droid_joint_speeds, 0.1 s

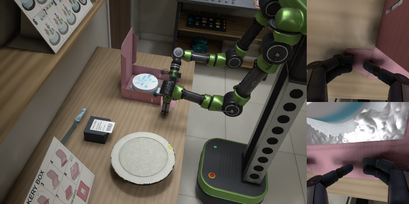R joints -8 12 82 51 -87 98, 532 -41 5, 0 20 -98, 2 -98 -20, 20, tips 0 -19 129, 12 18 131, -12 18 131. L joints -1 10 88 40 -93 97, 528 141 2, 1 0 -100, 4 -100 0, 20, tips 0 19 129, 12 -17 130, -12 -18 130. Torso joints 638. Base. Camera 360 1401 1221, 14 -72 -68, -97 -24 5

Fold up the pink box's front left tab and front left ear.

[0.00, 0.00, 0.00, 0.00, 0.00, 0.00, 0.80, 0.000, 0.000, 0.000, 0.000, 0.000, 0.000, 0.000, 0.000, 0.000, 0.02, 0.03, -0.05, 0.04, -0.03, 0.01, 0.78, 0.000, -0.001, 0.011, 0.000, 0.000, 0.000, 0.000, 0.000, 0.000, 0.000, 0.000, 0.000, 0.00]
